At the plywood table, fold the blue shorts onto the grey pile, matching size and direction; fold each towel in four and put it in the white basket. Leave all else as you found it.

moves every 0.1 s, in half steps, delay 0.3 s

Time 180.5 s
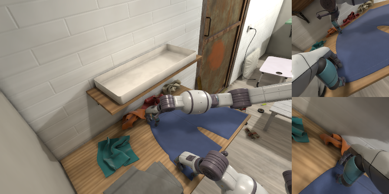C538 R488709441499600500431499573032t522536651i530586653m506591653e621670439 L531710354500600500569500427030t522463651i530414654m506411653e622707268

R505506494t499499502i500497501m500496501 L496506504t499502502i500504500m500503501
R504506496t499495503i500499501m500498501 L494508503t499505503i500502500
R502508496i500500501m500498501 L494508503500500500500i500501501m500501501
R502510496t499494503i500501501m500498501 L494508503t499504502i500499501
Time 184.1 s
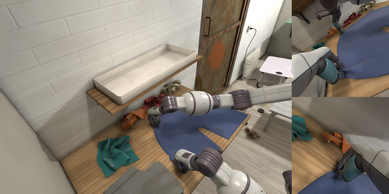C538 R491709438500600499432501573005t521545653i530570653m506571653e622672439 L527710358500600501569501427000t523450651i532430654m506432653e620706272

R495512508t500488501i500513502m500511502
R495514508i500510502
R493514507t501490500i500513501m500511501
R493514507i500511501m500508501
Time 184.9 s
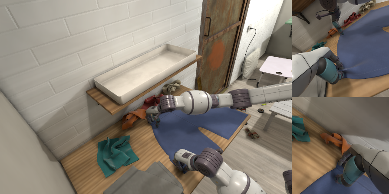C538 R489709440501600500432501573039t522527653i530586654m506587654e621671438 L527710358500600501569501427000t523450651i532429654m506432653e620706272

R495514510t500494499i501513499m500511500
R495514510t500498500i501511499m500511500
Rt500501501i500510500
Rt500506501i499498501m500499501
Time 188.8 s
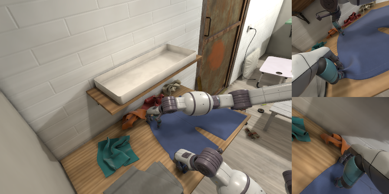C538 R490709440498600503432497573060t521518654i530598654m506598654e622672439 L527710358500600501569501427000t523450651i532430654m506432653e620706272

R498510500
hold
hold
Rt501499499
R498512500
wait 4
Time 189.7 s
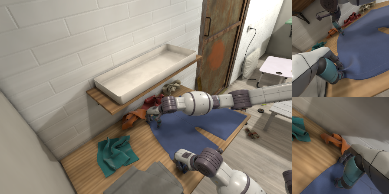C538 R490709440498600502432497573060t521517653i530598654m506598654e622672439 L527710358500600501569501427000t523450651i532430654m506432653e620706272

R500512500t502499501
hold
Rm500501500
Rt502499501i501500501
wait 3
R498512500500500500500
hold
Ri499500499
Rt501500500i499499499
R500512498t501507499i499494499m500498500
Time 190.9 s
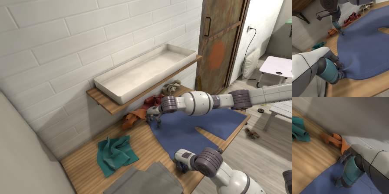C538 R490709440499600502432498573060t521518654i530598655m506599654e622672439 L527710358500600501569501427000t523450651i532430654m506432653e620706272

R502512496t501518497i500488498m500494499
R502512496t503530494i500481497m500490498
R502512496t503532492i500479496m500488498
R502510496i500484497m500489498
R502508496t501511497i500490498m500491499
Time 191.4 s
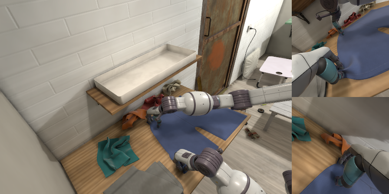C538 R490709439499600502431498573044t521527652i530590653m506595654e622673439 L527710358500600501569501427000t523450651i532430654m506432653e620706272

R502508496t499499502i500497500m500495500
R502508496t499494504i500500501m500498501
R504510496500500500500t498492504i500501502m500499502
R504512496t499492503i500502502
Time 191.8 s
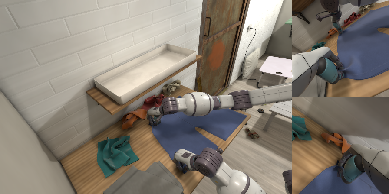C538 R491710438498600502432497573005t524552646i530574651m506582651e623674439 L527710358500600501569501427000t523450651i532430654m506432653e620706272

R504512496t499494502
R504514496m500498501
R504514496t500496502i500501501m500499501
R505514494t500502500i500498500m500497500
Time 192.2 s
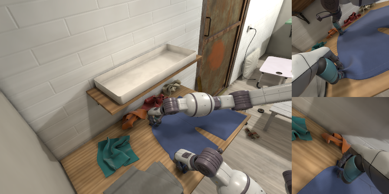C538 R491710438497600503432496573014t522544651i530575653m506581653e623674439 L527710358500600501569501427000t523450651i532430654m506432653e620706272

Rt501510497i500493498m500495499
R502514496t502520493i500486495m500491497
R504514496500500498500t502522492i500485495m500491497
R505512494t502519492i500486495m501492497
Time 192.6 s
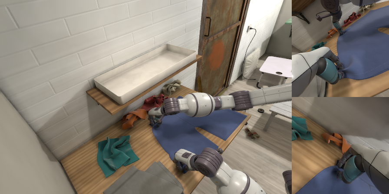C538 R492709437497600503432496573014t522543652i530575653m506580654e624675439 L527710358500600501569501427000t523450651i532430654m506432653e620706272

R505512494t502519492i499485495m501494498
Rt502519492i499483494m500495499
R502512496m500495499
R504512496t503520491i500482493m500494498
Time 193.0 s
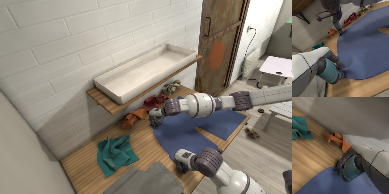C538 R493710436497600503432496573000t523552649i530571652m506572651e624676439 L527710358500600501569501427000t523450651i532430654m506432653e620706272

R504514496t503521491i500481493m500494498
R504514496m500494498
R502512498
Rt502522491i499480493m501493498
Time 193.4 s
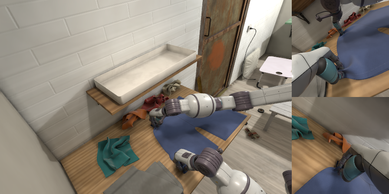C538 R494710435497600503432496573000t523552649i530571653m506570652e625676440 L527710358500600501569501427000t523450651i532430654m506432653e620706272

R500514500i499480492
Rt502523490i499480492
R500514500t502524489i498479491m500492497
hold
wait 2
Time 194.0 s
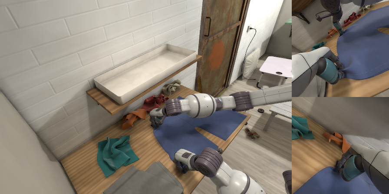C538 R494709435497600503432496573000t523552650i531570654m506569653e625677440 L527710358500600501569501427000t523450651i532430654m506432653e620706272

hold
hold
R502498502500500502500 L502484502496500500500
R504482502499500506500 L504458504494500501500
R506470505499500508500t504525489i502478491 L503438508496500504500
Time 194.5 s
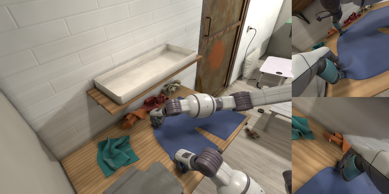C538 R494709435497600503431496573000t521552650i527571654m506568653e625677440 L527710358500600501569501427000t523450651i532430654m506432653e620706272

R508464505501500510500 L509438509496500504500t502473488i497521491
R508466505501500510500 L511438509496502504500
R508468505501498510500m501492496 L513442511496502504500
R509470509501498508500i497478491 L514442516496500504500
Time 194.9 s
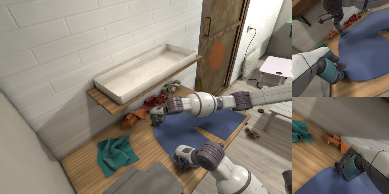C538 R494705435493600503432493573000t522552650i530570654m506568653e627678442 L527701359498600498569500427000t523449651i532429654m506432653e617704273

R513470511501500508500 L518444518496500504500i497522491
R515470512499500508500 L520444520496500504500
R515470512499498510500t502525489e519502526 L522446520496500504500
R515472514501498508500e519500528 L524448523496500504500m501509496
